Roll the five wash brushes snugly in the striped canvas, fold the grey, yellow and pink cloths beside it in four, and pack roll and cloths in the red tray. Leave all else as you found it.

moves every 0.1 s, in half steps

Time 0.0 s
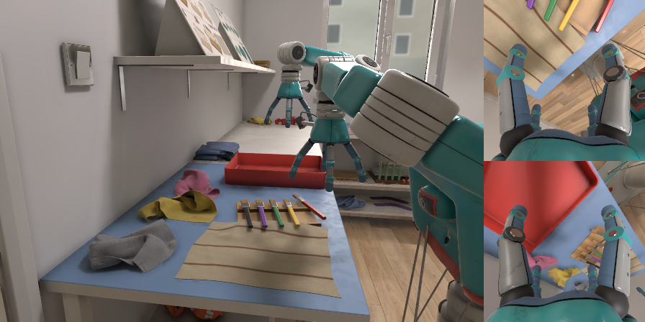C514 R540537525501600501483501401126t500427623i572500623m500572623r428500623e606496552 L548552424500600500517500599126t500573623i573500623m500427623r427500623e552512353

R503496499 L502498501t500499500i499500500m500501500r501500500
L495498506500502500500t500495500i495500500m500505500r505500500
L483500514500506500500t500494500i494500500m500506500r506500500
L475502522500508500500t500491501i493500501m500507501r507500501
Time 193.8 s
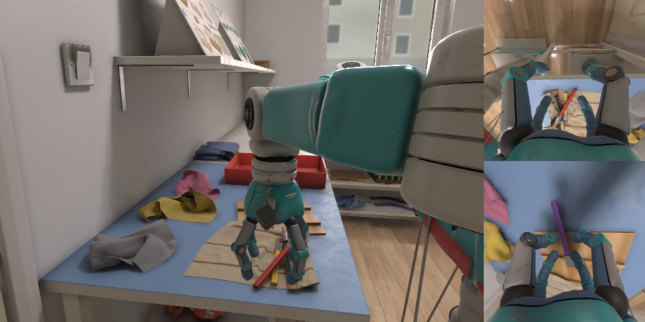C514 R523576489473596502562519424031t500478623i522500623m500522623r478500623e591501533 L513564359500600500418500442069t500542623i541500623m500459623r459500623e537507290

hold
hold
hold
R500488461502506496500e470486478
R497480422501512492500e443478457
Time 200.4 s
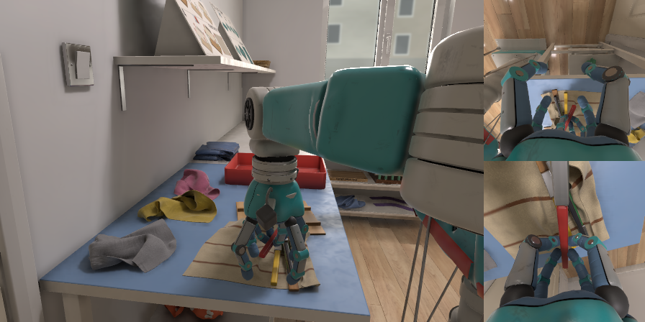C514 R519575398500600500529500404017t500485622i514500622m500515622r486500622e548520465 L513565359500600500418500442069t500542623i541500623m500459623r459500623e537507290

hold
hold
hold
R509494539497492501500
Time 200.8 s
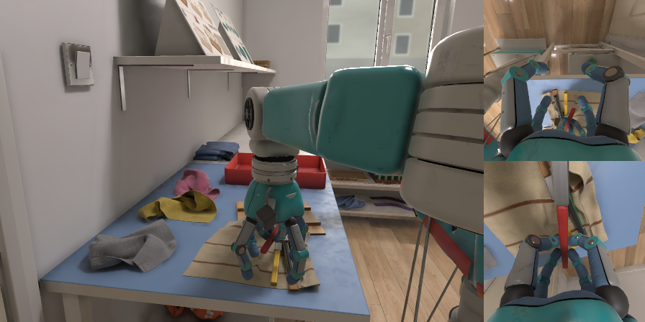C514 R519575399500600500530500405017t500485622i514500622m500515622r486500622e548520466 L513565359500600500418500443069t500542623i541500623m500459623r459500623e537507290

R516490577493484501500
R518490598491482500500
R519492596493482501500e524500609
R520494592492482503500e532498606
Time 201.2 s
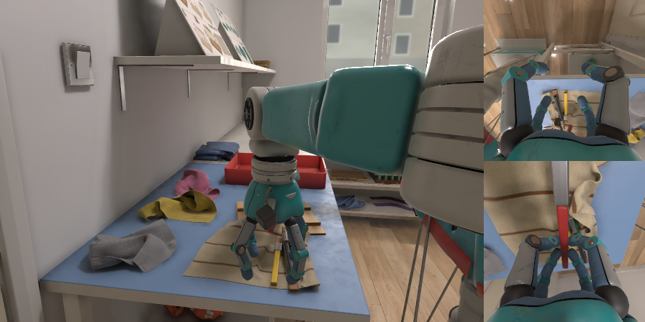C514 R522573419499600493543495410017t500485622i514500622m500515622r486500622e551521487 L513564358500600500418500442069t500542623i541500623m500459623r459500623e537507290

R521496595493482501500 Le499510497
R521498595493482501500
R519500594493482501500
R519502594493482501500
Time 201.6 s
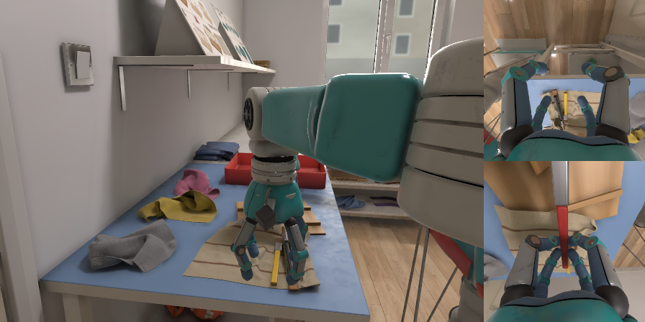C514 R526574439499599487554490417017t500485622i514500622m500515622r486500622e560522508 L513564359500600500418500442069t500542623i541500623m500459623r459500623e537508290

R520506592493482501500
R519512594493482501500
R520516592493482501500
R519522590493482501500e567504561
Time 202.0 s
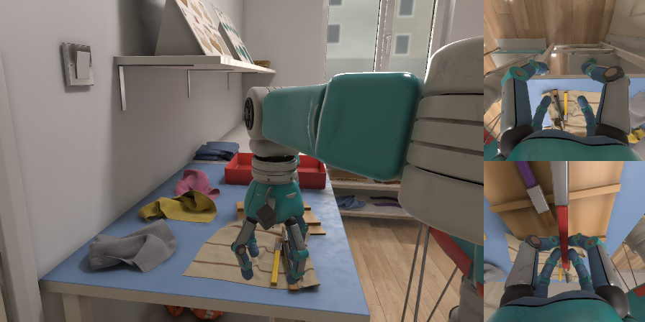C514 R530577459500598481565486426017t500485622i514500622m500515622r486500622e574524524 L513564359500600500418500442069t500542623i541500623m500459623r459500623e537508290

R517528584495482502500i489499495m500489495r511499495e566502553
R515532564495486502500
R510532542496490500500
R508530532497490501500
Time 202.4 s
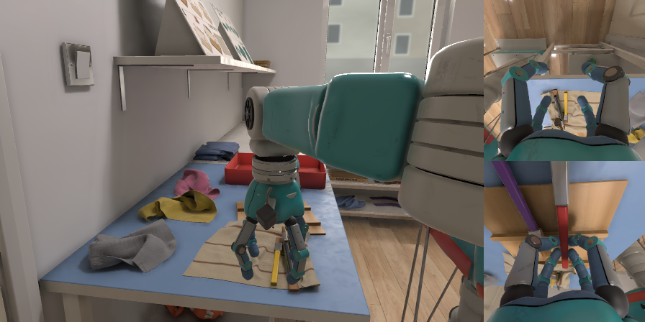C514 R533584471502597477572483433017t500485622i514500623m500515622r486500622e584526533 L513564359500600500418500442069t500542623i541500623m500459623r459500623e537508290

R507528529497492503500t500505498i491499496m500492496r508499496
R504518519497494501500t500502499i497500499m500497499r503500499
Rt500499500i501500500m500501500r499500500
Rt500498500i502500500m500502500r498500500
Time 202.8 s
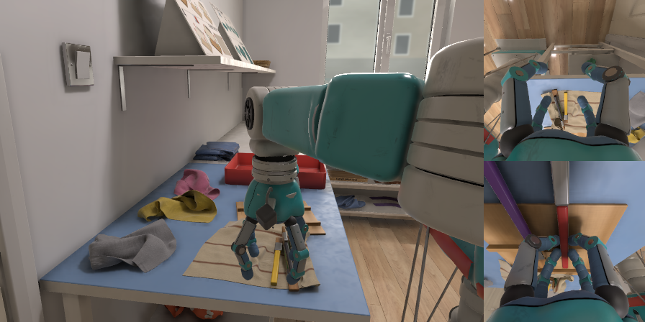C514 R533588475502597476575482436020t500483622i516500623m500516623r484500623e588528535 L513564359500600500418500442069t500542623i541500623m500459623r459500623e537508290

Rt500497500i503500500m500503500r497500500
hold
hold
hold
R503494499t500499500i503500500m500501500r498500500
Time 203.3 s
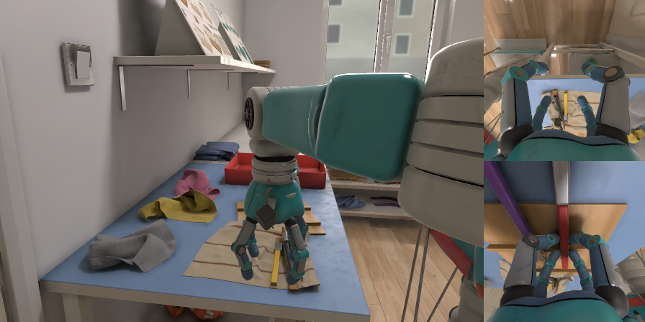C514 R533588475502597476575483436025t500481622i518500623m500519622r482500623e587528535 L513564359500600500418500442069t500542623i541500623m500459623r459500623e537508290

R502480495504502500500m500502500r497500500
R503466493508504501500t500498501i503500500
R504458491508506501500m500502501
R504458491509506500500
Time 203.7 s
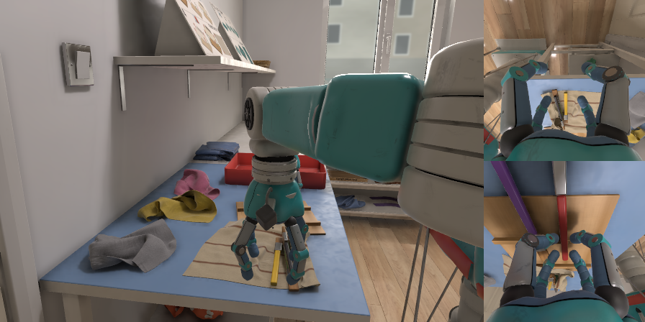C514 R533582473501598480573486433028t500479623i521500623m500520623r479500623e586525534 L513564359500600500418500442069t500542623i541500623m500459623r459500623e537508290

R504458491509504500500
R505460489509504500500
R503474493
hold
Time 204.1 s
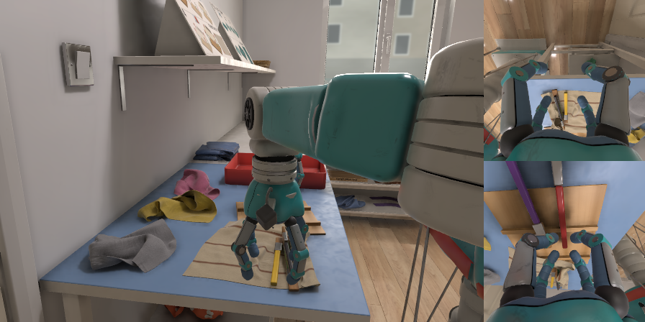C514 R534575472500599486571490430029t500479623i521500623m500521623r479500623e584521533 L513564359500600500418500442069t500542623i541500623m500459623r459500623e537508290

hold
hold
R496486459504500502500
R489476416506500501500
